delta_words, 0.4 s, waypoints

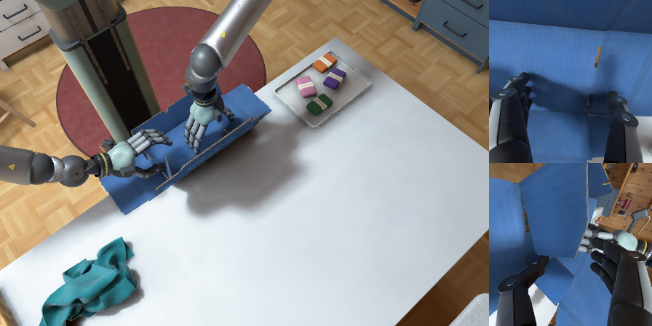R -264 960 557, 77 44 45, 20 -85 49, 66, tips 0 -44 145, 23 40 147, 0 40 147, -23 40 147. L -134 996 650, 0 100 0, 77 0 64, 124, tips 0 70 147, 23 -71 148, 0 -72 148, -23 -73 147. Base. Camera 1841, -4 88 48, 100 4 0

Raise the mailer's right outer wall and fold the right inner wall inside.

R left 61 up 16 near 33 tipaway 3 cw 3 tipleft 7 open 8t500495500i500506500m500506500r500507500 L left 10 up 48 away 3 cw 11 tipleft 2 open 2t500505497i500497499m500499500r500499499 B500500500
